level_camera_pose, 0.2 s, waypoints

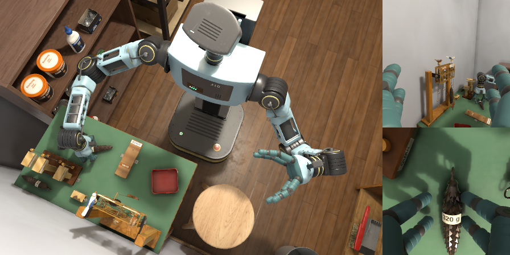R -437 1215 252, 0 100 0, -13 0 99, 36, tips 18 -26 131, 19 26 131, -19 27 131, -19 -26 131. L 211 801 95, -96 -18 -20, -21 0 98, 112, tips 19 66 131, 19 -66 131, -19 -66 131, -19 66 131. Base. Camera 1237, 0 96 28, 100 0 0
R391804313500600500487500599036t500500500i500500500m500500500r500500500 L553700274404482480479500598112t500500500i500500500m500500500r500500500 B500500500

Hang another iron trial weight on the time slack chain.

R391802311500600500487500599035m500499500
